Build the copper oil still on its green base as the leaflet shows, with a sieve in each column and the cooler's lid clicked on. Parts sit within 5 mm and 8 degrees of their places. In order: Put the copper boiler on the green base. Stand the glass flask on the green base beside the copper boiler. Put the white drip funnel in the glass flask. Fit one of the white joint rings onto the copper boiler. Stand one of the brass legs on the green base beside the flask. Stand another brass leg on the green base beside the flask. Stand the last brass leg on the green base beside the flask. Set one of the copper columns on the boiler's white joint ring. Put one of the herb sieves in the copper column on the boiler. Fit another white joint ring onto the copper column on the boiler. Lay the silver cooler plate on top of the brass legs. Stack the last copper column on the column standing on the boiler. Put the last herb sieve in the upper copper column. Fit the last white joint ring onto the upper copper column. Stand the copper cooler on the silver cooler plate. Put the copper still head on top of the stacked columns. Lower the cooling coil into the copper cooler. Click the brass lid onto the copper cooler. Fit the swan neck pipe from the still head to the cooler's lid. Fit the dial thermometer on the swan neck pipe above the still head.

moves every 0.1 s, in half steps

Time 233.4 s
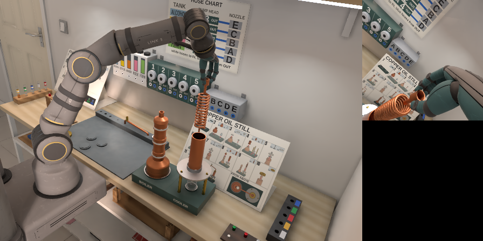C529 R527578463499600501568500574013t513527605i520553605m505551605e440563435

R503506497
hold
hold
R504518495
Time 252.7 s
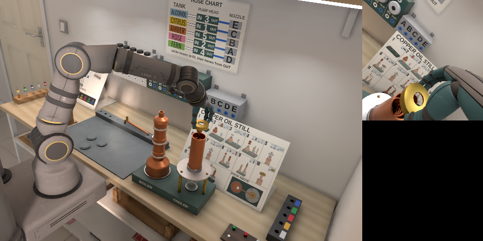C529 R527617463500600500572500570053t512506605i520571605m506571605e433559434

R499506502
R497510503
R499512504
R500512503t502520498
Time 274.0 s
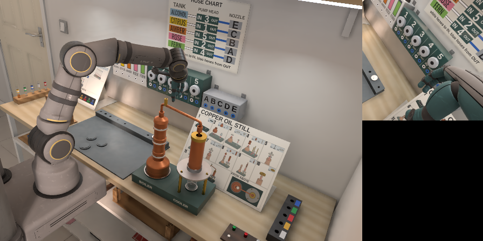C529 R503615508494600504531498595044t513511605i520567605m505568605e432561441

R443602644498472493500
R439602643498472493500
R436608638497474495500
R436618628498474496500
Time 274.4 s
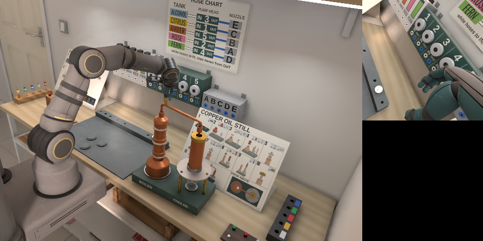C529 R494631531497600501516499599044t513511605i520567605m505568605e435567453

R440632615498478496500
R447644600500480494500
R456656581501484496500
R465666565501486496500
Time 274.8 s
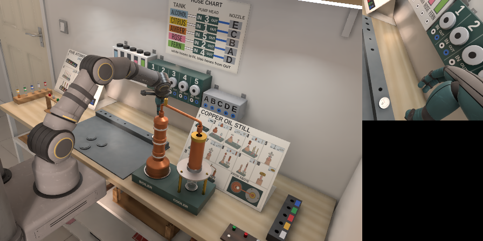C529 R485654546499600500505500600044t513511605i520567605m505568605e439576465

R475672544
R484670531500494497500e533588547
R491648516e531580538
R495618509e526566525
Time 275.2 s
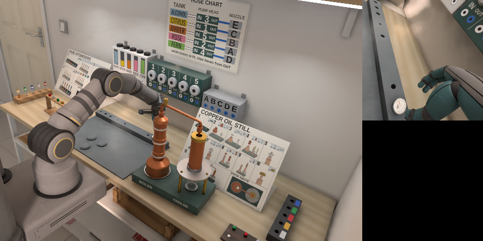C529 R482679552500600499501501600044t513511605i520567605m505568605e444590473

R499574502e518542513
R501538498
hold
hold
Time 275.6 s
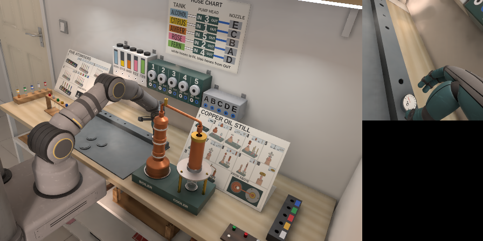C529 R482686552500600500501500600044t513511605i520567605m505568605e446595474

hold
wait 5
R500520497
R501538496500498500500
R501538496
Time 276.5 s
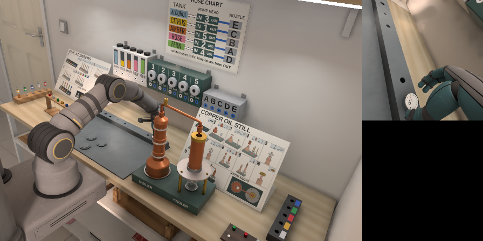C529 R482688552500600500501500600044t513511605i520567605m505568605e447596474

hold
R501510498
hold
hold
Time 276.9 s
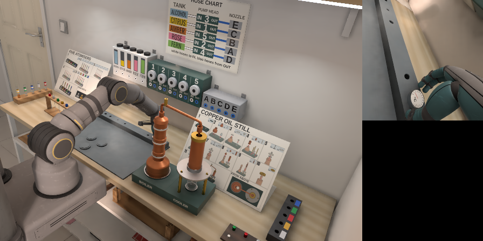C529 R482692551500600500501500600044t513511605i520567605m505568605e448598475

hold
Rt500504500i500497500m500497500
Rt500506500i500495500m500495500
Rm500495500
Rt500505500i500495500m500495500
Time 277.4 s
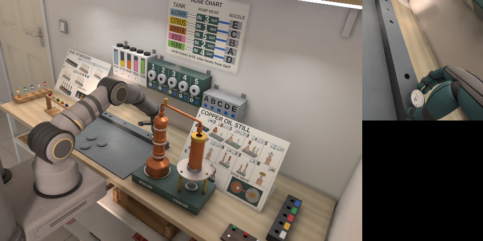C529 R482692551500600500501500600036t513516605i520563605m505563605e448598475

Rt500504500i500495500m500495500
Rt500504500m500495500
Rt500504500i500496500m500495500
Rt499500500i501500500m500495500
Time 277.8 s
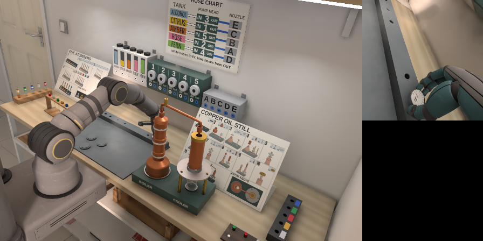C529 R482692551500600500501500600029t513518605i520560605m505559606e448598475

Rt500504499i500499500m500498499
Rt500510498i499497499m500497498
Rt501513497i499495499m500497498
Rt500509498i500496499
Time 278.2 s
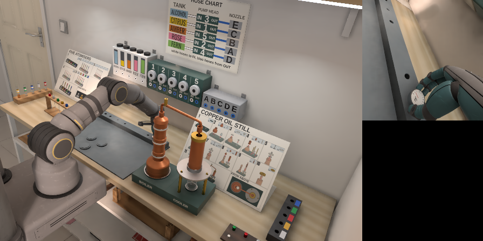C529 R482692551500600500501500600026t513520604i520559605m505558605e448598475

Ri500495499m500495498
Rt500509498
Rt501509498
hold
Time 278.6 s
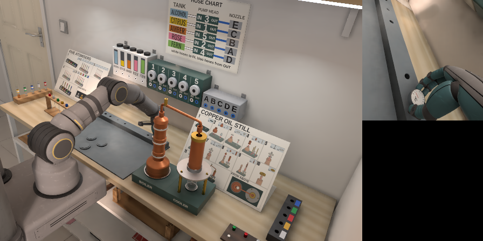C529 R482692551500600500501500600026t513520604i520558605m505558605e448598475

Rt501510498m500495499
R500494500
R500472500
R500446500i499495499m500494498
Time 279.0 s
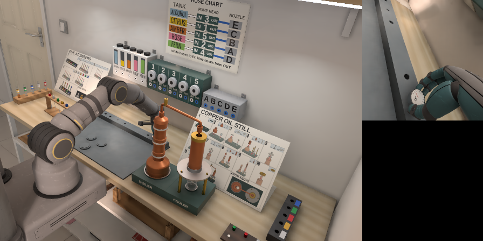C529 R482691551500600500501500600026t513520604i520558605m505558605e448598474

R501420498t501511497
R500400497
R502376491
R503352484
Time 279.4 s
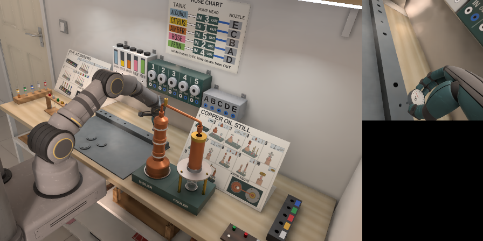C529 R482677551500600500501500600026t513520604i520558605m505558605e444589472

R508336467t501512497i499494499
R509332450500498500500
R513336427e462414435
R515344410e462420427
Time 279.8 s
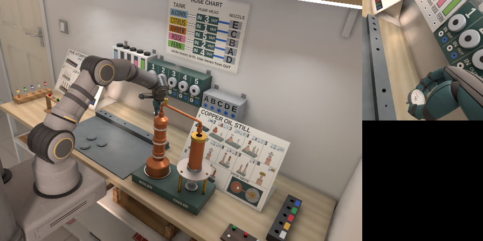C529 R483651545501600500500500600026t513520604i520558605m505558605e438576464

R518354394499496502500e463426420
R522362381
R525372371499496502500
R526380364499496502500
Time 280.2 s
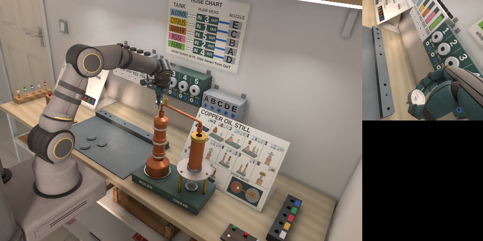C529 R487629528501600501499499600026t513520604i520558605m505558605e433564451

R526386358499496502500
R527388356499494502500
R526384361
R525380368499496502500
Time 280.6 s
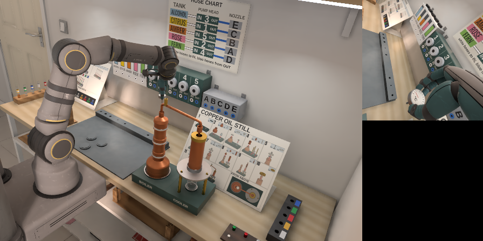C529 R490613508500600501496499600026t513520604i520558605m505558605e428559438

R523380379499496502500
R520392392
R518426412499496502500
R514464432
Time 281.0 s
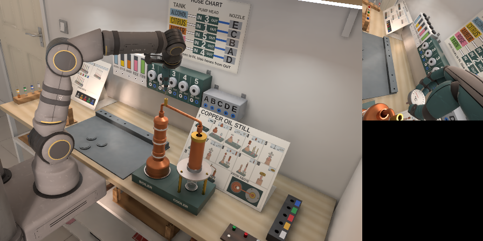C529 R493594488500600501494499600026t513520604i520558605m505558605e426557433

R510490458
hold
hold
hold
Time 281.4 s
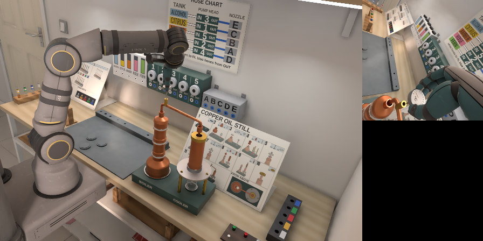C529 R495593483500600500494500600026t513520604i520558605m505558605e426557432

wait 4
R502500501
hold
hold
R502502501
R502502501502500501500
R500504503502500504500
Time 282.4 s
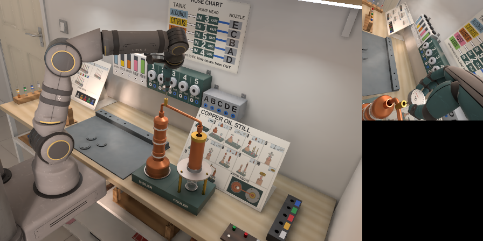C529 R495593483499600501494499600026t513520604i520558605m505558605e427557432

R500506503
R502506501502500504500
R502508501
R502508501
